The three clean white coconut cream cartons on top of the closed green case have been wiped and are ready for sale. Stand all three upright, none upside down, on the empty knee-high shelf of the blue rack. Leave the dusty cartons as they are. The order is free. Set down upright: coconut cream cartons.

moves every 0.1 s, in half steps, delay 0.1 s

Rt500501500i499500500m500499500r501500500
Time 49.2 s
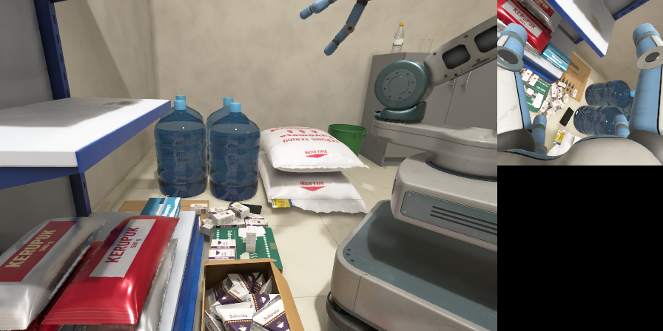C519 R532467418418557510505489599160t500407658i593500658m500593658r407500658e635467388

R494504502t500512500i488500500m500488500r512500500
R485510507497502500500
R469522516493506498500t500511499i489500499m500489499r511500499
R454534527489508496500t500511499i490500499m500490499r510500499
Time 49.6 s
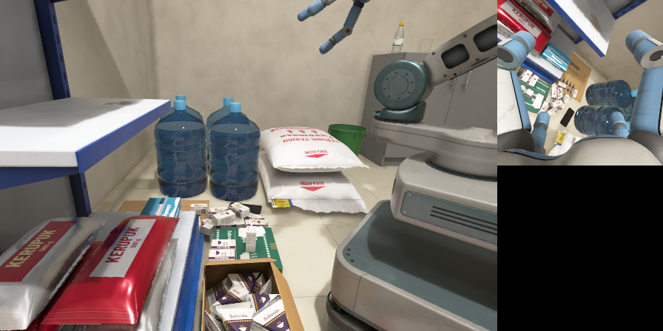C519 R530468419419557510506490599145t500418658i583500658m500583658r417500658e634466387

R438548535486510496500t500512500i489500500m500489500r511500500
R426556540483512496500t500512500i488500500m500488500r512500500
R421562543482514497500t500512500i488500500m500488500r512500500
R420566546482514497500t500505500i490500500m500490500r510500500
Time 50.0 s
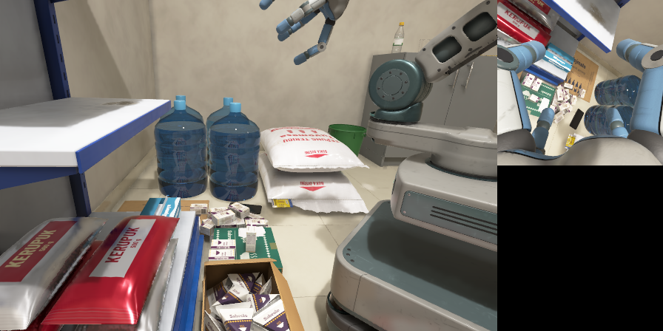C519 R516478427421561510513501599118t500433657i570500658m500570658r430500658e623460384

R422566544482514497500t500504500i495500500m500495500r505500500
R422568544483514496500i499500500m500499500r501500500
R423570543483514496500t500508500i492500500m500492500r508500500
R425574542482514497500t500501500i498500500m500498500r502500500
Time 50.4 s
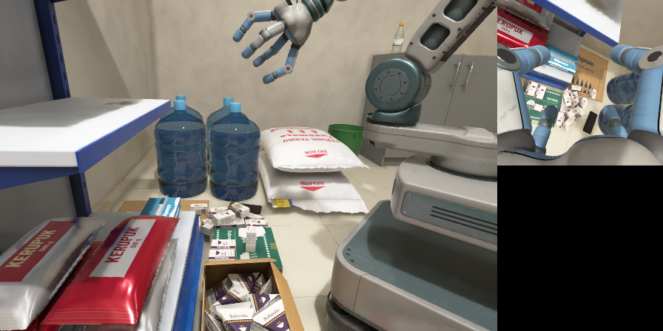C519 R499493436424565509523513596105t500438657i563500658m500563658r437500658e608447389

R429578540482514497500t500506500i490500500m500490500r510500500
R432580538483514496500t500497500i502500500m500502500r498500500
R437584534483514496500
R444590530482514497500
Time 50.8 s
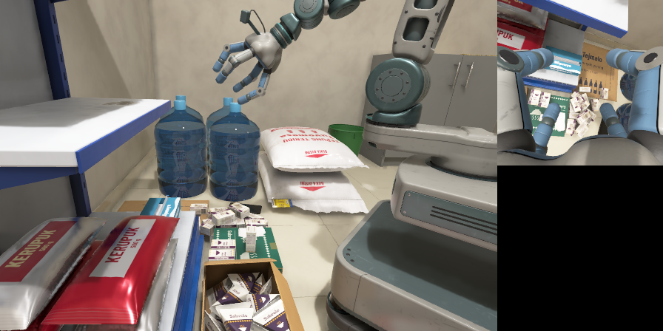C519 R485509444428569507532525591097t500441657i558500658m500558658r442500658e590439402

R454598527482514497500
R466602519482514497500
R479604510483514499500
R494606502485514498500
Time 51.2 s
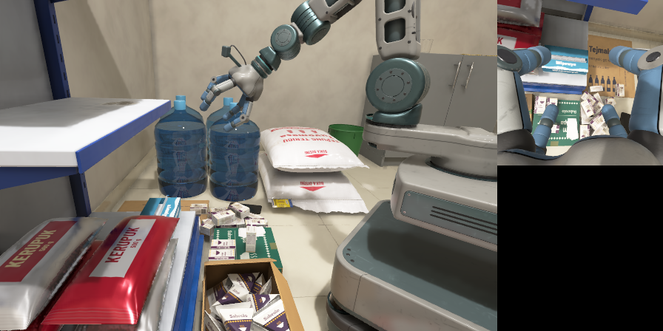C519 R476530448430571505542536583103t500439657i561500658m500561658r439500658e572439416

R510608494485512498500
R525606486486510496500
R537602481489508496500
R544598475490506498500
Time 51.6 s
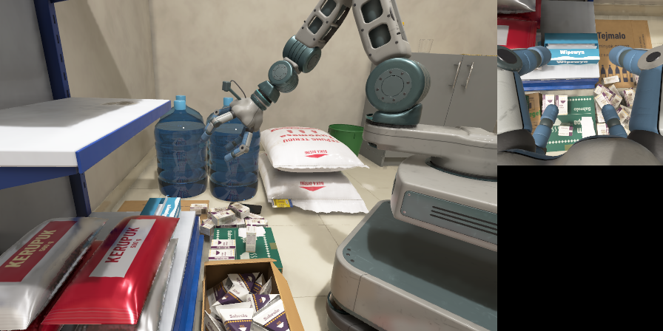C519 R479553447432573503550543575103t500439657i561500658m500561658r439500658e559445426

R553594470492506499500
R559590467494504500500
R556590470496504498500
R550592472
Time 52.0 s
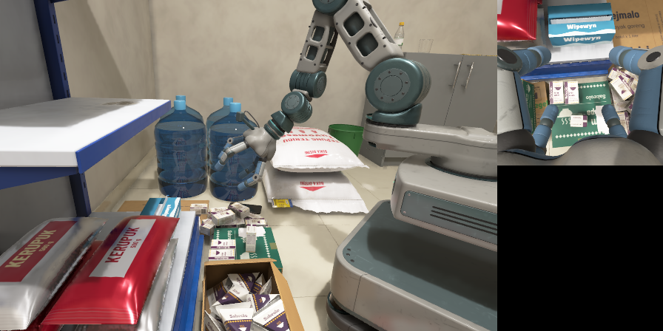C519 R490572441433574501553547571103t500439657i561500658m500561658r439500658e550454437

R540588476
R531578484
R518562493497500500500
R507544496
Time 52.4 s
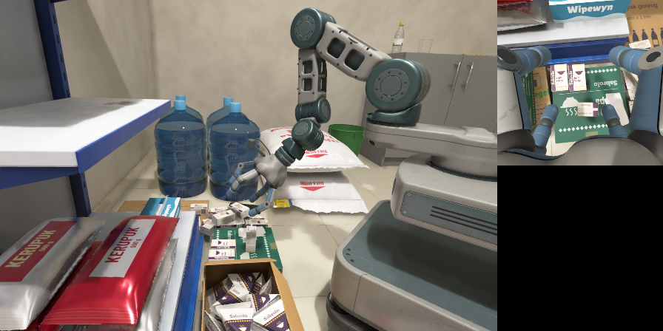C519 R498590436433574501553547570103t500439657i561500658m500561658r439500658e541472451

R500524497
R500510500
hold
hold
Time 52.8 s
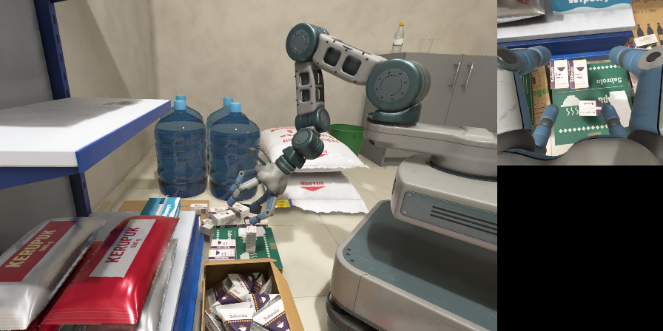C519 R498595436433574501553547570103t500439657i561500658m500561658r439500658e539480455

R500500500
R500510503
R501522507
R503540513
R502552517
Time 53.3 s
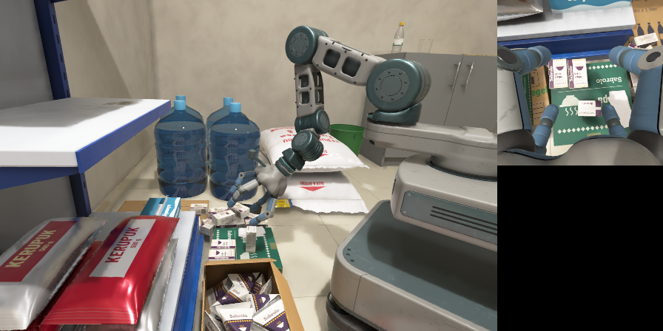C519 R498597437433574500553548570103t500439657i561500658m500561658r439500658e539483456

R502560517
R502560514500502500500
R502552509
R503542503t500506500i494500500m500494500r506500500
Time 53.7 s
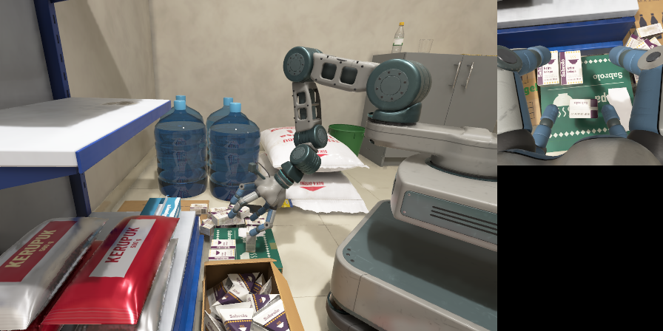C519 R499609440433574501554548570103t500439657i561500658m500561658r439500658e539495461

R501528502t500512500i488500500m500488500r512500500
R500518500t500512500i488500500m500488500r512500500
R502510499t500512500i488500500m500488500r512500500
R503506500t500501500i498500500m500498500r502500500
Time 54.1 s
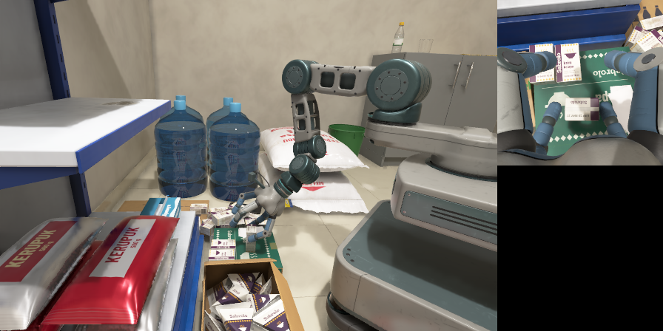C519 R499616441433574501554548569083t500449657i552500658m500552658r448500658e539502461

R503502500t500502499i496500499m500495499r504500499
R503502500t500504499i492500498m500492498r508500498
R504502499t500506498i490500497m500489497r510500497
R504502499t500508498i488500497m500487497r513500497
